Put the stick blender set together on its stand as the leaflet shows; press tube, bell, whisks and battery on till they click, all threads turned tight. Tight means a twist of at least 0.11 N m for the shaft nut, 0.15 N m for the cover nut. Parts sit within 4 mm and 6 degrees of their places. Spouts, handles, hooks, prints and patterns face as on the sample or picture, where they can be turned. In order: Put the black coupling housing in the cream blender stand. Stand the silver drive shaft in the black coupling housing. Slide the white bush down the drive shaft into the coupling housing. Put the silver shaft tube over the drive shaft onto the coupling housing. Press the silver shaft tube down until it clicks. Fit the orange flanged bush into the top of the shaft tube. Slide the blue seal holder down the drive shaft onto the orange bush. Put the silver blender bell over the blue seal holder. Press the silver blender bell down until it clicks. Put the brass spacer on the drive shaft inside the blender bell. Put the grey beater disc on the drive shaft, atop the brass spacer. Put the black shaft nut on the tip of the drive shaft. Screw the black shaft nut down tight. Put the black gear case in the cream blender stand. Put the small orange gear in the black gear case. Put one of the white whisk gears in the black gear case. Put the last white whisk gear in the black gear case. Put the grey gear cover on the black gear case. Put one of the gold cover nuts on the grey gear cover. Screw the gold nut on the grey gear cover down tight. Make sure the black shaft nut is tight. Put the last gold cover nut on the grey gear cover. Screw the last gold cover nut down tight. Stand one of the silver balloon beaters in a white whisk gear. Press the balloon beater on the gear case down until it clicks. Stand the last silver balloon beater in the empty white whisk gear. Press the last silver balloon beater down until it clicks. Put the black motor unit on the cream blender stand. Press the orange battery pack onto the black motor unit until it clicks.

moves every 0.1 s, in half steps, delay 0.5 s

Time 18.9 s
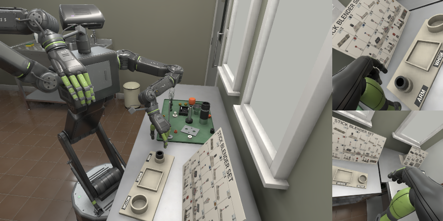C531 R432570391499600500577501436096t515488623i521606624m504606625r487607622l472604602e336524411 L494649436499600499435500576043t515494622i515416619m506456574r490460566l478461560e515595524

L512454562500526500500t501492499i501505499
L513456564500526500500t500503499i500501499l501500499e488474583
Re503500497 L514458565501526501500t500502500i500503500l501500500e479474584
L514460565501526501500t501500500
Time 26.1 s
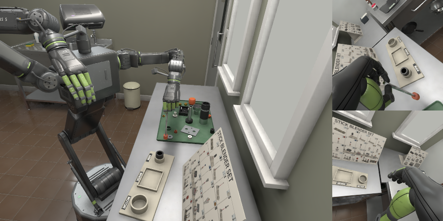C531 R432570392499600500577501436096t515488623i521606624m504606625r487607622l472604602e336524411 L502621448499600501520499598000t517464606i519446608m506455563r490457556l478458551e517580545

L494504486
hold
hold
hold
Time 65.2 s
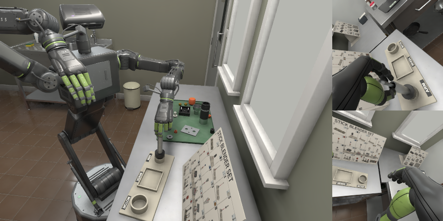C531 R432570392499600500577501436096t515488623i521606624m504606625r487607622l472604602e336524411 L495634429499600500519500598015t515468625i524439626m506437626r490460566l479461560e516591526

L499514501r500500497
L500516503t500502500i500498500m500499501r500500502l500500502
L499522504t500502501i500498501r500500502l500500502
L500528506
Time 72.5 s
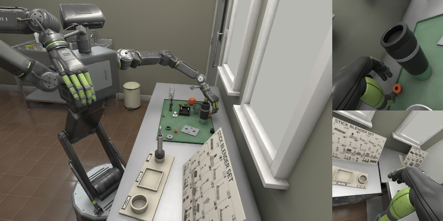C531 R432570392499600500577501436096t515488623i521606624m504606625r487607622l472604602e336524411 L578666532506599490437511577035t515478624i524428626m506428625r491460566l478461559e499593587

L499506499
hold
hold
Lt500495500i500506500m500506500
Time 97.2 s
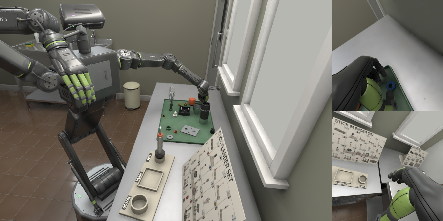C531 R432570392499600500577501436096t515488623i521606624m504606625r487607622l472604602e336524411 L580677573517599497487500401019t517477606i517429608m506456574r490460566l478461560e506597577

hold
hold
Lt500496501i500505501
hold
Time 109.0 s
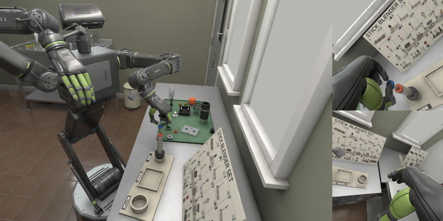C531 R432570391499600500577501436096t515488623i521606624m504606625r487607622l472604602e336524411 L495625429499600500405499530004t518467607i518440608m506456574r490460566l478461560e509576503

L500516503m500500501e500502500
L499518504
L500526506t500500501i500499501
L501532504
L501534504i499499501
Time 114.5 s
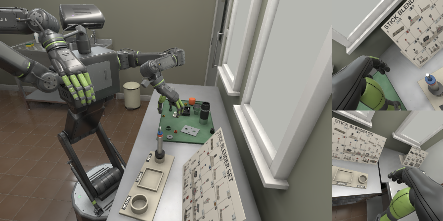C531 R432570392499600500577501436096t515488623i521606624m504606625r487607622l472604602e336524411 L508620453499600499404499528071t515496624i524410625m506409625r490460566l479461560e517574530

L547506592500498500500
L547508592500498500500
L547512592500496500500
L547512589
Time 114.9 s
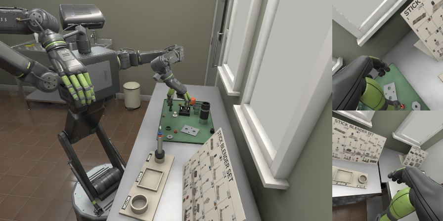C531 R432570392499600500577501436096t515488623i521606624m504606625r487607622l472604602e336524411 L519620473499600500403499525070t515496624i524410625m506411626r490460566l479461560e515576554

L546514590500498500500
L546518590501496499500
L547522589
L546526588500498500500
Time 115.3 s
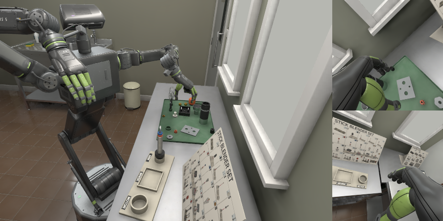C531 R432570392499600500577501436096t515488623i521606624m504606625r487607622l472604602e336524411 L529622493499600499403499523070t515496624i524410625m506411626r490460566l479461560e508580576

L543530588500498500500
L543536585
L543542582500498500500
Re500500500 L540550576e466508526
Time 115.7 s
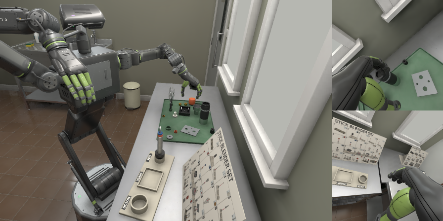C531 R432570392499600500577501436096t515488623i521606624m504606625r487607622l472604602e336524411 L540627512499600500402499521070t515496624i524410625m506411626r490460566l479461560e496583592

L534560568500498497500
L527568552500498497500
L519572538
L511556520
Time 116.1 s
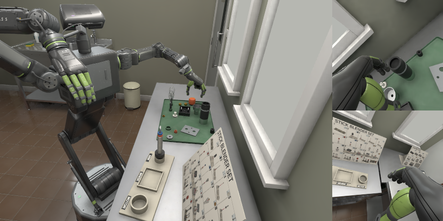C531 R432570392499600500577501436096t515488623i521606624m504606625r487607622l472604602e336524411 L550635531498600499402498520070t515496624i524410625m506411626r490460566l479461560e486583601

L504538507
L501518501
hold
hold
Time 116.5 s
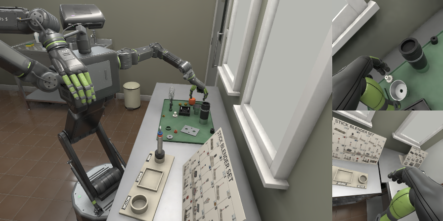C531 R432569392499600500577501436096t515488623i521606624m504606625r487607622l472604602e336524411 L557650543499600499402499519070t515496624i524410625m506411626r490460566l479461560e482584603

hold
hold
hold
L496496496
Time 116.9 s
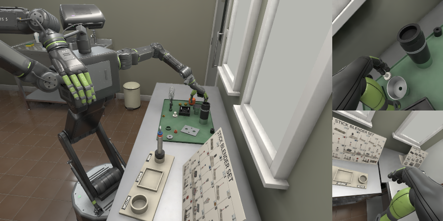C531 R432570392499600500577501436096t515488623i521606624m504606625r487607622l472604602e336524411 L558655544499600499402499519070t515496624i524410625m506411626r490460566l479461560e483584603

L497496494
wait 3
L497512500
L496524499
L496528499
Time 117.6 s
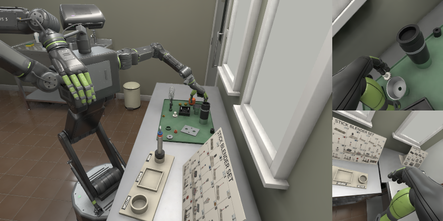C531 R432570392499600500577501436096t515488623i521606624m504606625r487607622l472604602e336524411 L558655544499600499402499519070t515496624i524410625m506411626r490460566l479461560e484584603

L499526499
L499522499
L499516499
L497508500
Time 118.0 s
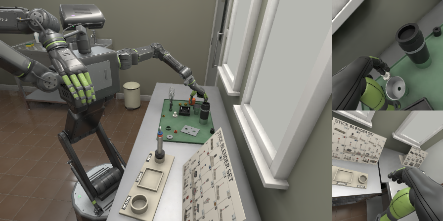C531 R432570392499600500577501436096t515488623i521606624m504606625r487607622l472604602e336524411 L557658544499600499402499519070t515496624i524410625m506411626r490460566l479461560e484584602

hold
L499498499
Lt500494500i500507500m500506500
Lt500488500i500513500m500512500
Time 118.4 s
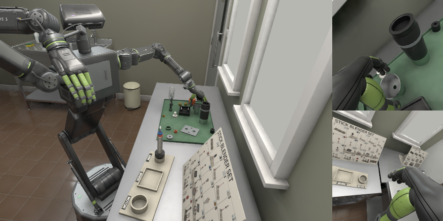C531 R432570392499600500577501436096t515488623i521606624m504606625r487607622l472604602e336524411 L557663544499600499402499519070t515496624i524410625m506411626r490460566l479461560e486585601

Lt500488500i500512500m500512500
Lt500499500i500501500m500501499
Lt500496500i500501500m500500499r500500499l500500499
Lt501491499i499503500m500502499r500500497l500500497
Lt501488499i499506500m500505500
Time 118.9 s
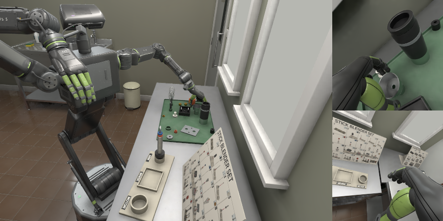C531 R432570392499600500577501436096t515488623i521606624m504606625r487607622l472604602e336524411 L557664544499600499402499519059t515490624i524417625m506416626r490460566l479461560e486585601

Lt500489498i500507499m500506499r500500497l501500497
Lt500489499i500508499m500507499r500500497l501500498
Lr500500497l501500498
Lr500500497l500500498
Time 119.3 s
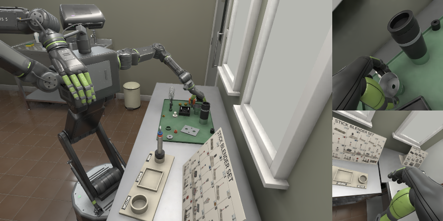C531 R432570392499600500577501436096t515488623i521606624m504606625r487607622l472604602e336524411 L557664544499600499402499519051t515486624i524420625m506420625r490460565l479461559e486585601

L499494499r500500497l500500498
L499478499
L496458499m500505499r500499498l500499498
L491438494
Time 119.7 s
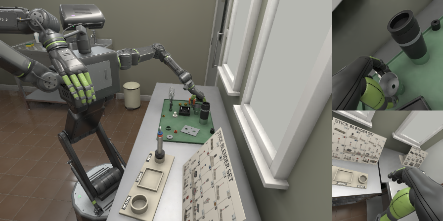C531 R432570392499600500577501436096t515488623i521606624m504606625r487607622l472604602e336524411 L557664544499600499402499519049t515486624i524421625m506422625r490460561l479461555e486585601

L486424486
L473420465501504501500r499499499l500499499
L463424446501506501500
L457432432500506500500
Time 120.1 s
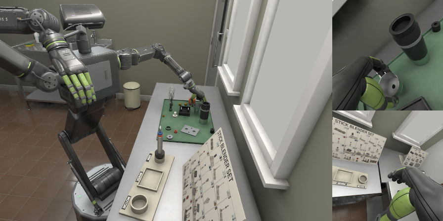C531 R432570392499600500577501436096t515488623i521606624m504606625r487607622l472604602e336524411 L557660543499600499402499519049t515486624i524422625m506422625r491460558l479460553e485584602

L454442424500504500500r500499499l500499499
L454450418500504500500
L454454415500504500500
L453458414500506500500r500498499
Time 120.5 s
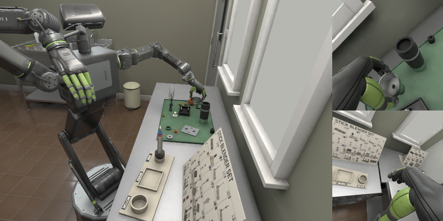C531 R432569392499600500577501436096t515488623i521606624m504606625r487607622l472604602e336524411 L552644537499600500402499521049t515486624i524422625m506422625r490459557l478459552e483584603

L452460412500506500500
Re500500500 L452462412500504500500e556486438
L452464412500504500500
L453466411501506499500
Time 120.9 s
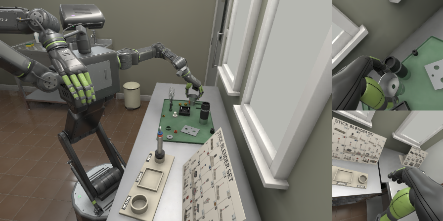C531 R432570392499600500577501436096t515488623i521606624m504606625r487607622l472604602e336524411 L542633520499600500403499524049t515486624i524422625m506422625r490458556l478458551e490584598

L453470411500506500500
L453470411500506500500
L452468410500508500500e539472404
L450470411500508500500
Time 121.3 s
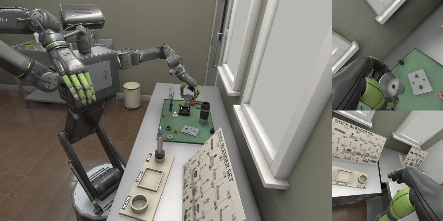C531 R432570392499600500577501436096t515488623i521606624m504606625r487607622l472604602e336524411 L532625501500600500404500528049t515486624i524422625m506422625r490457555l478458551e502581584

L453470411500508500500t502488499
L453472411500508500500
L453474411500508500500
L453474411500508500500e501474400
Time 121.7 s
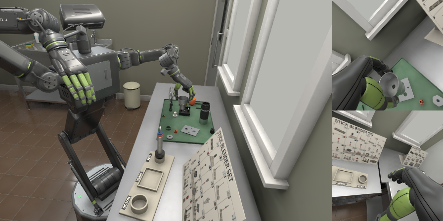C531 R432570392499600500577501436096t515488623i521606624m504606625r487607622l472604602e336524411 L522619481500600501405500533049t515486624i524422625m506422625r490457555l478458551e512577565

L452476410499510499500e493474400
L452478410499510499500e488478407
L453480411499510501500t500488498
L457484418499510501500
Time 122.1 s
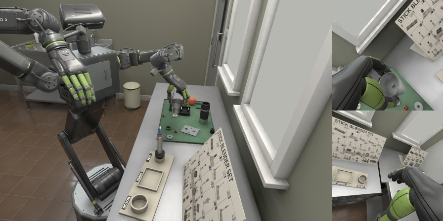C531 R432570392499600500577501436096t515488623i521606624m504606625r487607622l472604602e336524411 L512613461500600501408500538049t516486625i524422625m506422625r490457555l478458551e516572542

L462490428499510499500
L472498446499510499500
L483506466
L491504486
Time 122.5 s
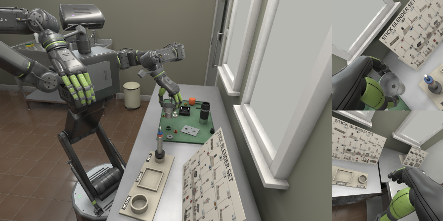C531 R432570392499600500577501436096t515488623i521606624m504606625r487607622l472604602e336524411 L502609441500600501411499545049t516486625i524422625m506422625r490457555l478458551e514567521

hold
L501498504499502499500
hold
L500498503500500500500
